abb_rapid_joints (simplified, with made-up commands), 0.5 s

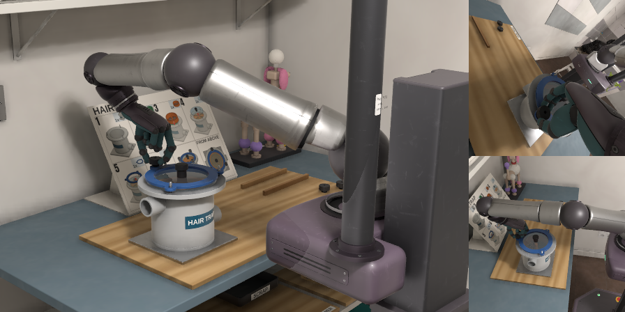R joints -37 65 -56 51 25 111 138, 578 96 196, -1 0 -100, -81 -59 1, 21, tips 16 28 124, 23 66 125, 6 64 124, -11 43 56, -22 42 51. Torso joints 729. Base. Camera -712 1014 685, 71 -64 -29, -67 -74 0
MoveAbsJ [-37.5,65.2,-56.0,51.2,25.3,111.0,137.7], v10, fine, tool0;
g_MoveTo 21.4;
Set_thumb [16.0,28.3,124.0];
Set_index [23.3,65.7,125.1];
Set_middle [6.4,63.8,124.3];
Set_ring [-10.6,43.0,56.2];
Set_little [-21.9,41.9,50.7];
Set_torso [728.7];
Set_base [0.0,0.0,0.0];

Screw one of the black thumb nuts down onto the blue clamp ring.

MoveAbsJ [-37.8,65.0,-56.0,51.8,24.3,110.2,136.0], v10, fine, tool0;
g_MoveTo 7.5;
Set_thumb [16.6,29.2,124.0];
Set_index [23.3,64.7,125.1];
Set_middle [6.1,62.5,124.3];
Set_ring [-10.8,43.3,56.1];
Set_little [-21.1,41.1,51.4];
